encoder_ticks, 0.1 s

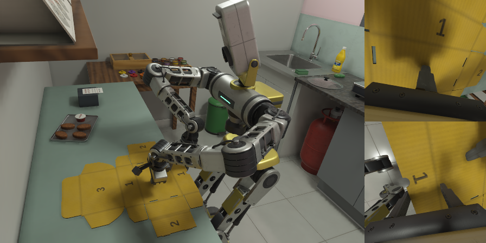R joints 100 3 -116 120 71 -72 34, 308 17 10, 27 -1 -96, 96 -6 27, 71. L joints 96 34 -115 100 103 -50 55, 435 63 15, 0 -35 -94, -7 -93 35, 0. Torso joints 344. Base. Camera 703 813 742, -39 -78 -49, -91 41 7
3184,2085,732,3414,2861,1233,2440,71,3140,2430,744,3189,3218,1480,2678,0,344,0,0,2048

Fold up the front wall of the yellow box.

3199,2091,740,3419,2860,1226,2439,70,3125,2423,735,3178,3215,1481,2672,0,343,0,0,2048
